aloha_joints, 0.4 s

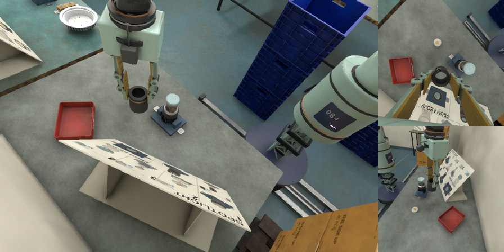R joints 36 52 71 0 58 -74, 798 -559 181, -2 1 -100, -62 79 3, 58. Torso joints 167. Base. Camera 1057 -246 678, -49 -23 -84, -66 73 19
[0.629, 0.910, 1.238, -0.001, 1.020, -1.294, 0.33, 0.167, 0.000, 0.000, 0.000]

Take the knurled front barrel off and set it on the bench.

[0.627, 1.021, 1.217, -0.003, 0.902, -0.835, 0.28, 0.167, 0.000, 0.000, 0.000]
